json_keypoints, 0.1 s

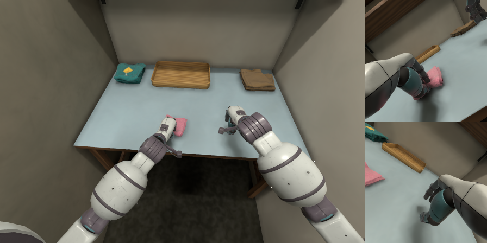R 624 -181 902, 21 0 -98, 98 0 21, 45, tips 21 25 153, 30 91 154, 6 91 155. L 618 99 834, 44 -4 -90, -89 9 -44, 2, tips 20 -46 152, 30 -68 154, 5 -70 153. Base. Camera 125 6 1527, 63 5 -78, 8 -100 0
{"right": {"points": [598.8, -180.7, 1019.6, 592.1, -180.6, 895.4, 656.1, -180.8, 909.2], "thumb": [20.9, 25.3, 152.9], "index": [29.9, 91.1, 154.5], "middle": [5.8, 91.1, 154.6]}, "left": {"points": [565.6, 104.4, 941.7, 608.1, 100.2, 829.0, 628.1, 98.1, 838.9], "thumb": [19.8, -46.2, 152.4], "index": [29.6, -68.4, 154.1], "middle": [5.5, -69.8, 153.2]}, "base": [0.0, 0.0, 0.000]}

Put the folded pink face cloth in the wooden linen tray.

{"right": {"points": [598.8, -180.7, 1019.8, 592.1, -180.7, 895.6, 656.2, -180.9, 909.5], "thumb": [21.0, 25.0, 152.9], "index": [29.9, 91.1, 154.4], "middle": [5.8, 90.3, 154.5]}, "left": {"points": [565.9, 105.2, 948.8, 611.6, 100.0, 837.5, 629.3, 98.2, 846.6], "thumb": [24.0, -68.0, 144.1], "index": [29.1, -55.0, 148.9], "middle": [5.9, -64.2, 150.7]}, "base": [0.1, 0.0, 0.000]}
